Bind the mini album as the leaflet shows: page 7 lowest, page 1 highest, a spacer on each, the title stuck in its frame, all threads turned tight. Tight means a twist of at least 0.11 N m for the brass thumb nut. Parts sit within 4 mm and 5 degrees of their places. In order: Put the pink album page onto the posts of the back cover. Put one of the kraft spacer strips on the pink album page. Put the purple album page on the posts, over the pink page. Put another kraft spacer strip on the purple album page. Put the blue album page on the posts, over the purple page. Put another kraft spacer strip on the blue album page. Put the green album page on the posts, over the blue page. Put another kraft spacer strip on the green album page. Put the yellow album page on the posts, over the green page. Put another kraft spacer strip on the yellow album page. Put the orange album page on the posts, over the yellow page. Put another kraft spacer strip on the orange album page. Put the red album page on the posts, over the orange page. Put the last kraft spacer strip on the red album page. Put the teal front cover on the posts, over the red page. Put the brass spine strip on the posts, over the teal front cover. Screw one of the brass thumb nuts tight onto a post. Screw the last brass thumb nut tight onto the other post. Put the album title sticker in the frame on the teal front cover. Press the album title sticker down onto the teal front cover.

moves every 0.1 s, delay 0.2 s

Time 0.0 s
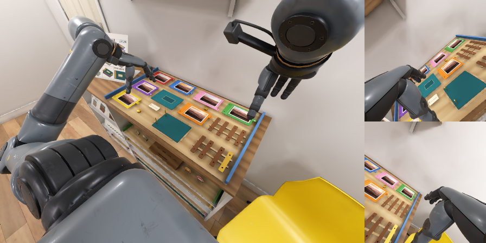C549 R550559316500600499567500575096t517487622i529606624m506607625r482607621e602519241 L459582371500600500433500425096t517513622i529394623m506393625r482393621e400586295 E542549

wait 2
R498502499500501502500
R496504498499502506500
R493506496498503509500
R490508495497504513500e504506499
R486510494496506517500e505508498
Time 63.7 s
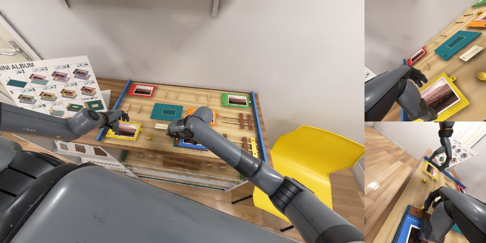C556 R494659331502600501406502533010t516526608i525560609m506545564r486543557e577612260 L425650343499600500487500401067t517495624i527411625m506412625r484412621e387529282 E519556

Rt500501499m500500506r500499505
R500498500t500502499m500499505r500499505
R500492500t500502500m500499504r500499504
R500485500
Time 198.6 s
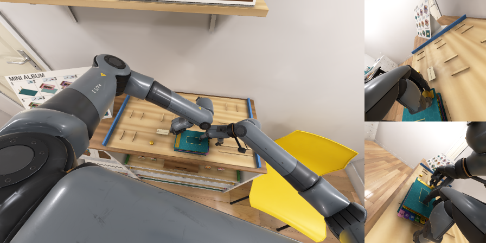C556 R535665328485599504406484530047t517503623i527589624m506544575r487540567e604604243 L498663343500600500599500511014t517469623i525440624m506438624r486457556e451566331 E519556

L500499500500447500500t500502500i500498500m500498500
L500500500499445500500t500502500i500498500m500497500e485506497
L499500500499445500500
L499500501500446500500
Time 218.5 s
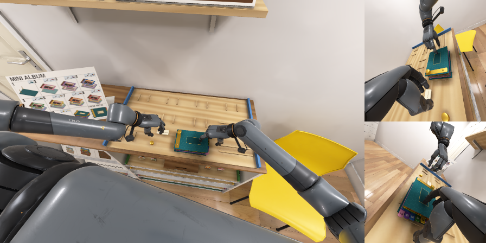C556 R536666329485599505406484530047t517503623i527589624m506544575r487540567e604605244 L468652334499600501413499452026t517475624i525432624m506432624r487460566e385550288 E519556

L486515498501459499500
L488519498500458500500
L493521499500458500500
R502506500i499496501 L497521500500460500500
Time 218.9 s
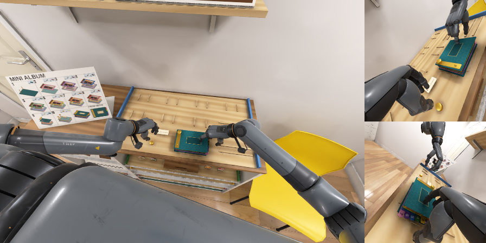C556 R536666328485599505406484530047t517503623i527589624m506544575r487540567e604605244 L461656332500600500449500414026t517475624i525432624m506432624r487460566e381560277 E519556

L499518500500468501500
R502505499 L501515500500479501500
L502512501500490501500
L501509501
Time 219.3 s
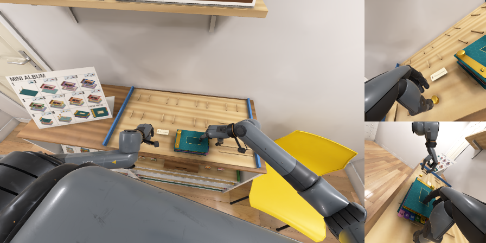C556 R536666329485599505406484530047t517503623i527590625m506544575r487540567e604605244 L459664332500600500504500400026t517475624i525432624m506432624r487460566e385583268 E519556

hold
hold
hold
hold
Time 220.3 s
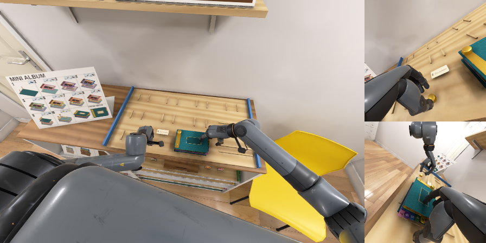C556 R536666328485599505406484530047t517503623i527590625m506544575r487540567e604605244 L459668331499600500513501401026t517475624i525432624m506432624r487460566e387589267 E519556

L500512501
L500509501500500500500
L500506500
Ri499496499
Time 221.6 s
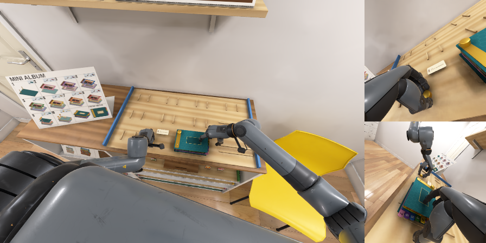C556 R535666329485599505406484530047t517503623i527589624m506544575r487540567e603605244 L459674331499600500513500401018t517471624i525434624m506437625r487460566e389592267 E519556

Lt500499499i500501500
R502505499 Lt501490497i500502499m500505498r500500499
Ri499495501 Lt502482494i500505498m500508496r500500497
Lt502480494i499507498m500510496
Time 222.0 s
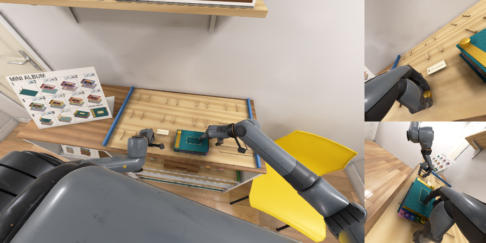C556 R535666329485599505406484530047t517503623i527589624m506544575r487540567e604605244 L459674331499600500513500401017t517470624i525436624m506437625r487460566e389592267 E519556

Lt501483495r500500497
Li499508498m500509497r500500497
Lt501485496m500508497
Lt501487496i499507498r500500497
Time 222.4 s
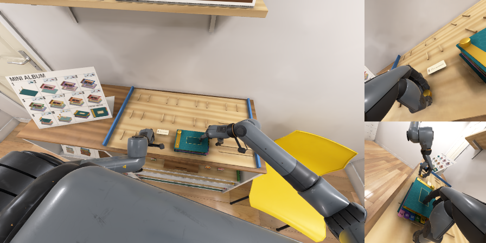C556 R536666328485599505406484530047t517503623i527589625m506544575r487540567e604605244 L459674331499600500513500401013t517467623i525436624m506439624r487460563e389592267 E519556

L500498501t501488496m500507497r500500497
L500494500t501489496i500506498m500506497
L501487500t501490497i500505499m500506498r500499498
L502479500r500499498
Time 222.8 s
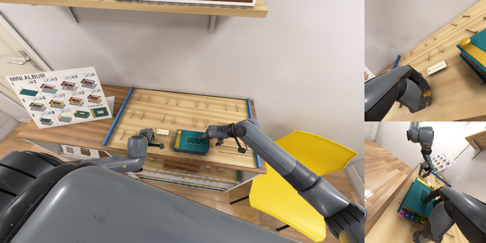C556 R536666328485599505406484530047t517503623i527589625m506544575r487540567e604605244 L459674331499600500513500401014t517467623i525436624m506438625r487460559e389592267 E519556

L505469500500502500500t501489497
L511463499500504500500r500499499e493484509
L525470496500507500500r500498499
L537481494500509501500t501490497
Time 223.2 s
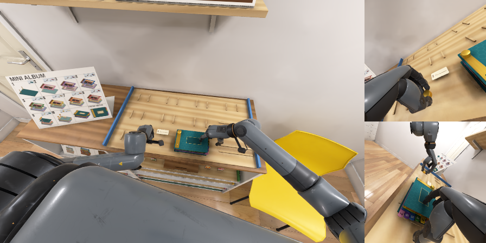C556 R536666328485599505406484530047t517503623i527589625m506544575r487540567e604605244 L460663331500600500511500401014t517468623i525436625m506438625r487459557e387588267 E519556

Ri500496500 L543491492499509501500
L545497492499509500500
L545501492500509499500t501491498m500505498e524526515
L543502492500509499500
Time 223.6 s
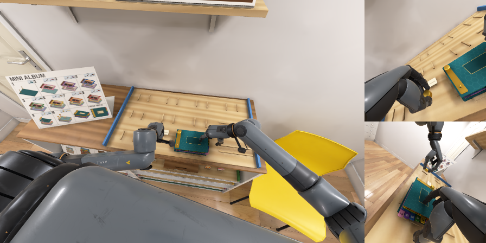C556 R536666328485599505406484530047t517503623i527589625m506544575r487540567e604604244 L476655328499600500498500400014t517468623i525436625m506438625r486457556e390592272 E519556

L534505494500507500500
L524508496500505500500
L512508498t500491498i500504499
L504507500t500492498
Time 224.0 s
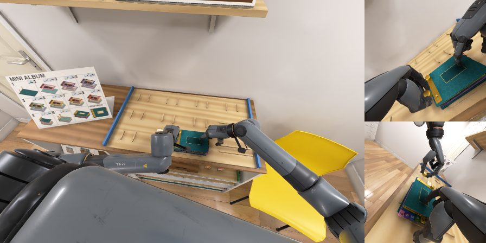C556 R535666328485599505406484530047t517503623i527590624m506544575r487540567e604605244 L493657325499600500487500401014t517468624i525436625m506438625r486457556e401603278 E519556

hold
L500502500t501493498m500504498
Li500503499
L500501501
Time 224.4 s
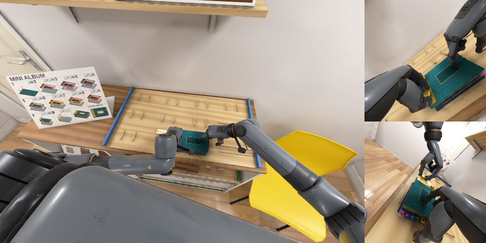C556 R536666328485599505406484530047t517503623i527589624m506544575r487540567e604605244 L495659324500600500485500401014t517468624i525436625m506438625r486457556e404605278 E519556

hold
Lt500492498i500504499
Lt500491497m500505498
hold
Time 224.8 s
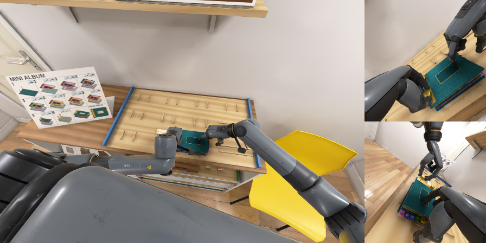C556 R536666328485599505406484530047t517503623i527590624m506544575r487540567e604605244 L495660324500600500485500401014t517468624i525436624m506438625r486457556e403605278 E519556

hold
L499500500t501491497i500505498
L499501500499500500500t501489497i500506498m500506498
L500502500
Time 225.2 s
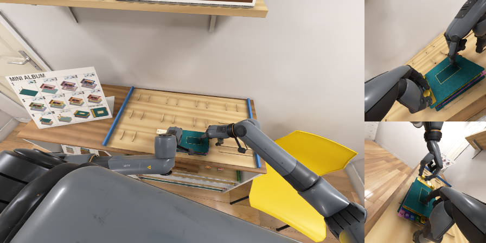C556 R536666328485599505406484530047t517503623i527590624m506544575r487540567e604605244 L495660324500600500485500401014t517468623i525436624m506438625r486457556e403605278 E519556

L500502501t501487496i500506498m500507497
L500503501t501486496
L500503500t501487496
L500504500
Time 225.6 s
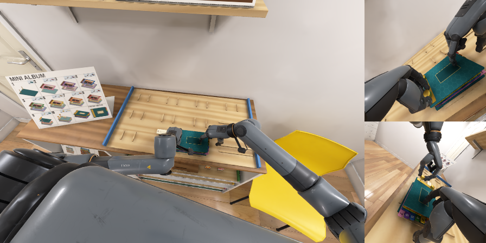C556 R536666328485599505406484530047t517503623i527590624m506544575r487540567e604605244 L494660324500600499485499401014t517468623i525436624m506439624r486457556e403605278 E519556

L500504500
L501503501
hold
hold
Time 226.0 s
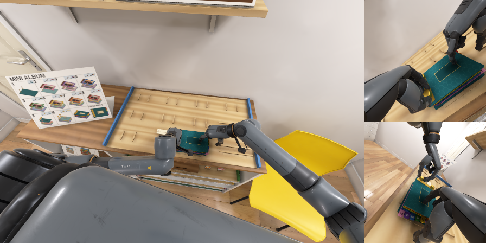C556 R536666328485599505406484530047t517503623i527590624m506544575r487540567e604605244 L494662324500600499485499401014t517468623i525436624m506439624r486457556e403605277 E519556

L500500500
L500500500500501500500
L500500501500508500500
L500500501500517500500e486482511
L501500501500529500500
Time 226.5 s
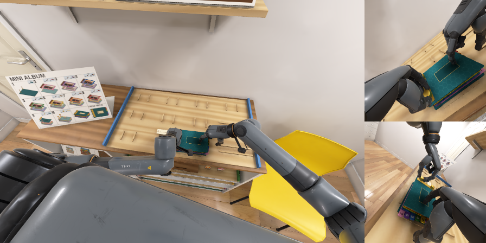C556 R536666328485599505406484530047t517503623i527590624m506544575r487540567e604605244 L495662324500600499483499401014t517468623i525436624m506439624r486457556e403605277 E519556

L501499501500539500500
L501499501499542499500
L501499501499540499500t502486496i499507498m500507497
L501500501499536499500e495461528
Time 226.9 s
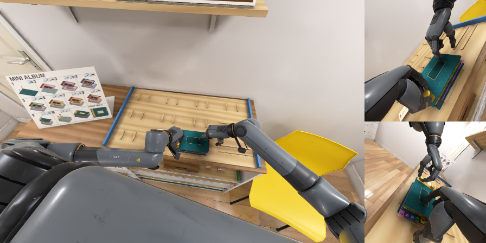C556 R536666328485599505406484530047t517503623i527589624m506544575r487540567e604604244 L495662324499600500440499420014t517468623i525436624m506439624r486457556e396594284 E519556

L501500501499534499500
L501500501499532499500
L501500501499530500500
Ri500496500 L501499500499530500500
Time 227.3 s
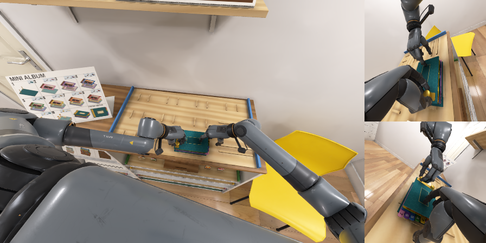C556 R536666328485599505406484530047t517503623i527589624m506544575r487540567e604604244 L495662325499600500407499462014t517468623i525437624m506439624r486457556e393578295 E519556

L501499500499530499500
L501499501499528500500
L501499501500526501500t501487496i500505499m500505498e525474527
L500499501500526501500e518492516
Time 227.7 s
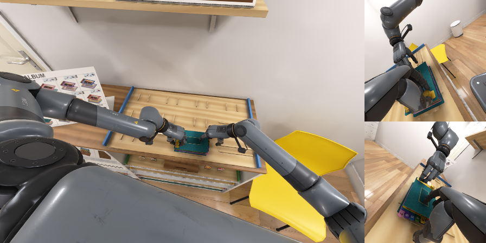C556 R536666328485599505406484530047t517503623i527589624m506544575r487540567e604604243 L495662325500600499400500506013t518468623i525437624m506439624r486457556e400563309 E519556

L500499500500532501500e514508510
L501499500499539500500
L501499500498543500500t499489497
L501499500499545500500
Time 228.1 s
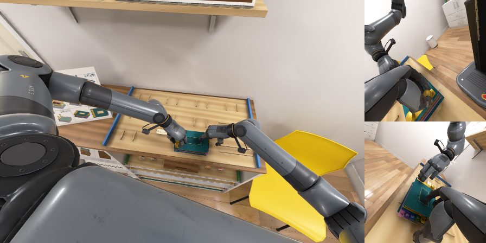C556 R536666328485599505406484530047t517503623i527590624m506544575r487540567e604604244 L494662325499600501412499548013t518468623i525436624m506439624r486457556e408558318 E519556

L501499499499546500500
L501499499499546501500t500489497e534508516
L501499500500545501500t500490497m500505498
L500500500500545501500i500505498m500504498
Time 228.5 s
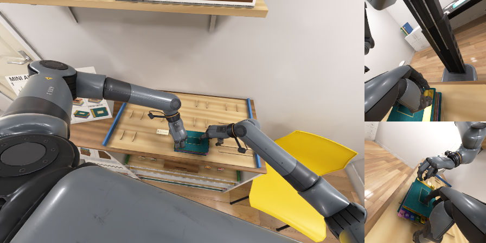C556 R536666328485599504406484530047t517503623i527590624m506544575r487540567e604604243 L495662325501600499461501592014t517468623i525437624m506439624r486457556e418564323 E519556

L500499500500545501500
Ri499496501 L500499500500546501500t500490497e532500509
L500500500500546501500
L500499500500545501500t500488497m500505498
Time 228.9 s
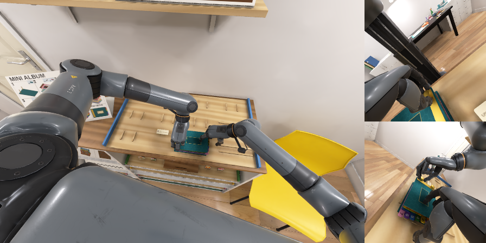C556 R535666328485599505406484530047t517503623i527590624m506544575r487540567e604604243 L495662325501600499527501596014t517468624i525437624m506439624r486457556e432567328 E519556

L500499500501545500500
L500500500501545500500t501488496e522492504
L500500501500544500500e524486505
Ri499495501 L500500501500543500500
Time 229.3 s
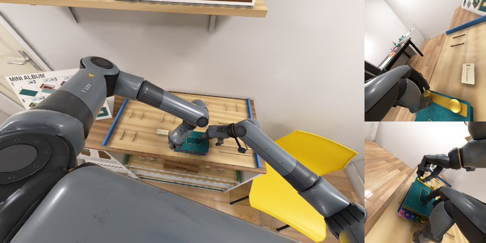C556 R535666328485599505406484530047t517503623i528590625m506544575r487540567e603605244 L495662325500600499582500557014t517468624i525437624m506439624r486457556e443567331 E519556

L500500501500529500500
L500500501500511500500t501487497i500506499m500506498
L499500501501502500500t501486496
Li500507498
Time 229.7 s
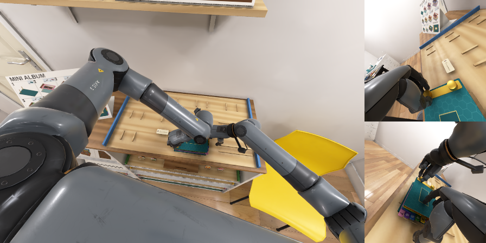C556 R535666329485599505406484530047t517503623i527590625m506544575r487540567e603605244 L495662325500600499600500510014t517468623i525436624m506439624r486457556e450562332 E519556

Ri499495500 Lt501487496i500506498
Lt500489497i500504498m500504498
L500500501500496500500t500496499i500502500m500502499
Ri499495499 L499500501500491500500t500501500i500500501m500499500
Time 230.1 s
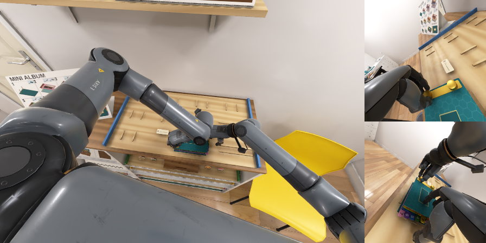C556 R535666329485599505406484530047t517503623i527589625m506544575r487540567e604604244 L495662325500600500600500509014t517468624i525437624m506439624r486457556e450562332 E519556

L499500501500477500500t500501500i500499500m500499500
L499500501500460500500t500501500i500498500m500498500
L500500501499451500500t501501500i500497500m500498500
L500500500499449500500t501502500i500497500m500497500e480504497
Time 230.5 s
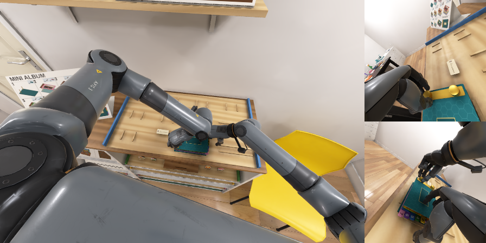C556 R535666328485599505406484530047t517503623i527589624m506544575r487540567e604605244 L495662325500600500594500534017t517471624i525436624m506438625r486457556e449563332 E519556

L500500500500448500500t501502500i500499500
L500500500500448500500i500501500
Ri499495501 L500501499499448500500t500501500i500501500m500498500r500502504e466499492
L500501500499448500500t499501500i500499500r500501505
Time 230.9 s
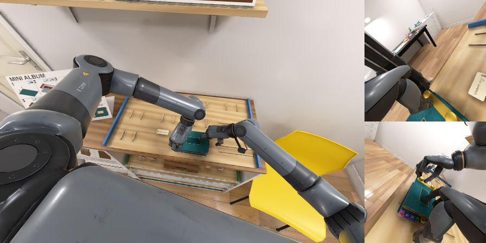C556 R535666328485599505406484530047t517503623i527589624m506544575r487540567e604605244 L495662325499600500545500589022t518473624i525433624m506435625r486457556e440565330 E519556

L500500500500448500500i500499500r500501505
L500500500500448500500r500501506e462491486
L500500499500448499500r500501505
L500500500500449499500r500501504
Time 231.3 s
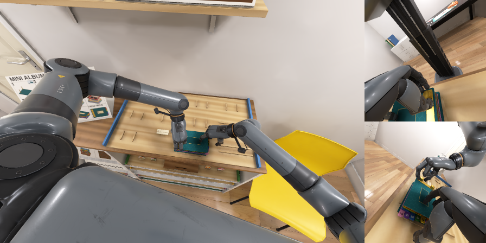C556 R535666328485599505406484530047t517503623i527589624m506544575r487540567e604604244 L495662325498600500469500595024t517473624i525433624m506433625r487458561e425565326 E519556

L501500500500454499500e473486485
Ri499496501 L501501500500460499500r500500501
L501501500501464500500
L501500499500469499500
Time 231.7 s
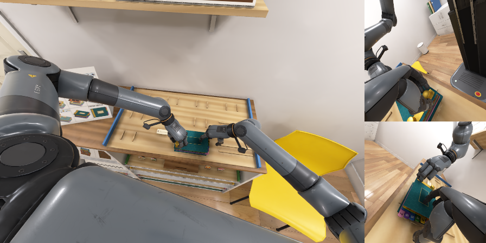C556 R536666328485599505406484530047t517503623i527589624m506544575r487540567e604605244 L495663325499600500415499552024t517474624i525433624m506433625r487460566e412559320 E519556

L502499498500473498500e479511481
L501500498500474499500
L501500499500472499500
L501501500500469499500
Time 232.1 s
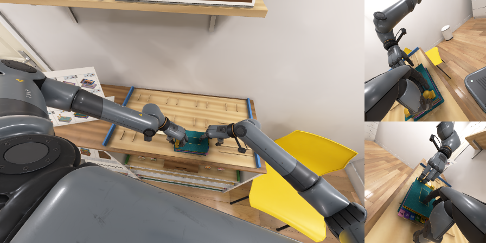C556 R535666328485599505406484530047t517503623i527590625m506544575r487540567e603604244 L494663325498600499400498510024t517474624i525433624m506433625r487459566e404558314 E519556

L501501500501466500500
L501500500501464500500
L501500500501460499500
L501500501501457499500
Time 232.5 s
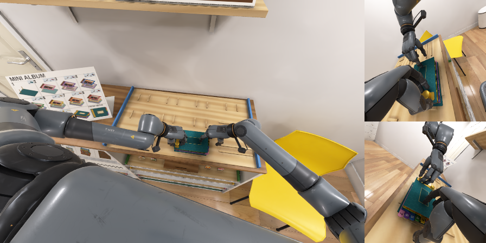C556 R536666328485599505406484530047t517503623i527589625m506544575r487540567e604604244 L495663324498600498407498463024t517474624i525433624m506433625r487459566e395573300 E519556

L501500501502454500500
L502500501501451501500
Ri500496500 L502500501501449501500
L501501501501449501500e540549475
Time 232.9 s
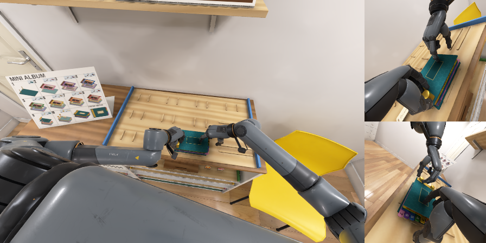C556 R536666328485599505406484530047t517503623i527589625m506544575r487540567e604604244 L495663325500600499448499414024t517474624i525433624m506433625r487459566e395592285 E519556

L501501500501465500500
L501500500501486500500
hold
hold
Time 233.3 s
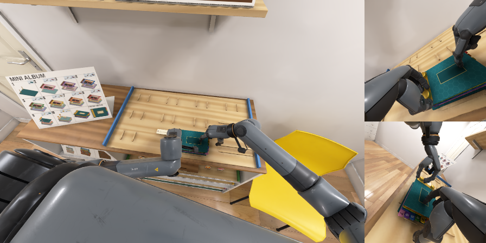C556 R535666328485599505406484530047t517503623i528590624m506544575r487540567e603605244 L495663325500600499505499400024t517474624i525433624m506433625r487459566e408611274 E519556

L500500501500502501500t500497500i500501500m500502500
L501500501500505501500t500494500i500504500m500505500
L501500501500511500500
L500500500500518499500t500498500i500504500m500504500
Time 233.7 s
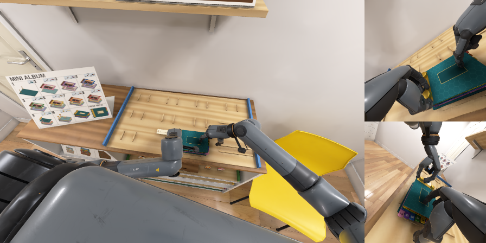C556 R536666328485599505406484530047t517503623i527589624m506544575r487540567e604605244 L495663325499600500504500400022t517472624i525434624m506434625r487459566e409611274 E519556

L499500501499530500500t501496499i500500499m500501500
L499500501499541500500t501490497i500502499m500503498r500500498e470460522
L500500501500544499500t501484495i500505498m500505497r500500497
L500499501500544499500t500486496
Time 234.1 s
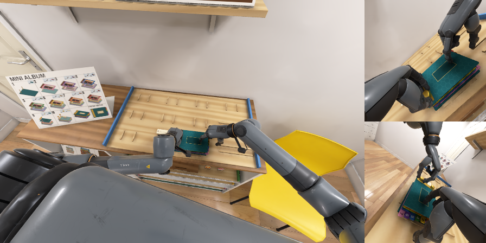C556 R536666329485599505406484530047t517503623i527589624m506544575r487540567e604605244 L495663325499600499469499405016t517470624i525437624m506437625r487459566e402605278 E519556

L500499501499541499500t500485496i500506499m500506498r500500497
L501499502499538499500t500485495r500500497
L501499502499535499500m500507497e501461533
Ri500497500 L501499502500532499500t500486495r500500497
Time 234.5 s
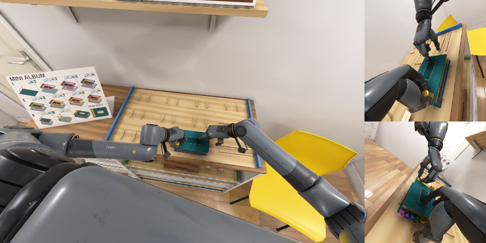C556 R536666328485599505406484530047t517503623i527589624m506544575r487540567e604605244 L495663324499600499419499442013t518467623i525438624m506437624r487459563e394586289 E519556

L501499502500531499500t500488496i500504499m500506498
L501499502499531499500t499489497r500499497
L502499502499529500500i500503499m500505498
L501499502500526500500t499489497r500499498
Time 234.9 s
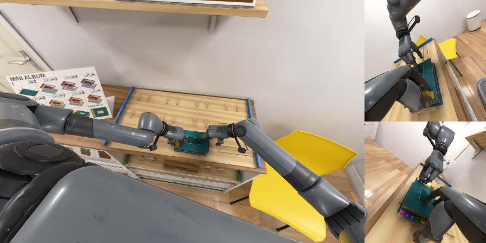C556 R536666328485599505406484530047t517503623i527589624m506544575r487540567e604605244 L495663325499600500401499487013t517468623i525438624m506438624r487459559e396571302 E519556

L501499503500526500500m500504498r500499498e525474527
L501499502500528501500t499490497e521489519
L501498502499531501500r500499499
L502498502499535500500
